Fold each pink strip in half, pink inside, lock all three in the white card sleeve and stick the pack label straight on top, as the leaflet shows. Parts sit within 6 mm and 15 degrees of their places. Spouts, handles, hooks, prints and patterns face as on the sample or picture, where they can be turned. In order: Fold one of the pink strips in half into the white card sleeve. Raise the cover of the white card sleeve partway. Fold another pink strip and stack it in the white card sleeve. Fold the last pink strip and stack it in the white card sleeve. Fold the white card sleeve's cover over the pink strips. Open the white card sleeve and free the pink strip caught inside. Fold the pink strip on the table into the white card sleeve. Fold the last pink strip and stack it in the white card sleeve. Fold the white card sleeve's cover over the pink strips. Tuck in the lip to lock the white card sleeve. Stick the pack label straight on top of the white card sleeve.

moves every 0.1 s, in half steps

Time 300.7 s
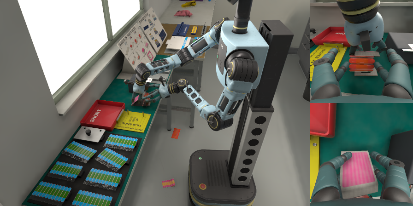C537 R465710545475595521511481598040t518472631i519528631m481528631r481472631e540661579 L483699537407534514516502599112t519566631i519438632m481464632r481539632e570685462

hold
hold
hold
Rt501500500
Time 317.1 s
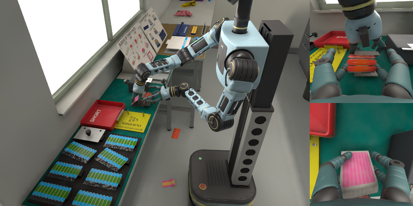C537 R465710545476595522512481597040t519472631i519528631m481528631r481472632e540661579 L483700537404524515516503599112t519566631i519434631m481468632r481533632e570685460

hold
hold
hold
hold
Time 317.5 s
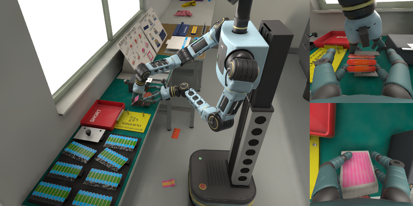C537 R465710545476595522512481597040t519472631i519528631m481528631r481472632e540661579 L483700537404524515516503599112t519566631i519434631m481468632r481533632e570685460

L500494500501500504500
Rm500492498r500506499 L500488500502500507500
L498484499501500509500
Rt499498501 L498482499501502509500
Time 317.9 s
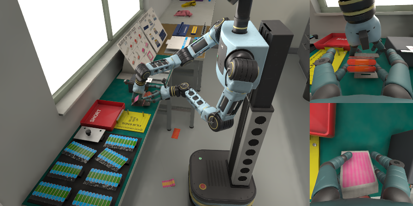C537 R465710545476595522512481597040t519472631i519528631m481528631r481472631e540661579 L483699537403522515516502599112t519566631i519434631m481468632r481533632e570685460

Rr500506499 L498482499501502509500
L498482499501502509500
L500482500501500509500
Rt500498500 L501484498
